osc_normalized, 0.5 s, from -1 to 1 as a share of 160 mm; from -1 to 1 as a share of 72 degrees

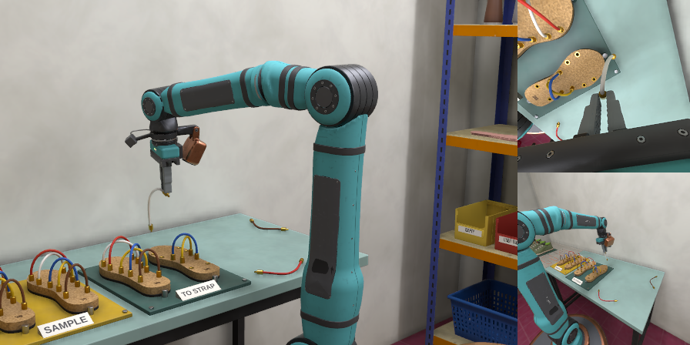R 579 82 199, 6 -7 -100, 97 -24 7, 10. Camera -980 1003 627, 77 -61 -21, -62 -79 1

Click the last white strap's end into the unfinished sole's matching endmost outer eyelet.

[-0.060, -0.026, -0.605, 0.310, -0.105, 0.020, 1.00]
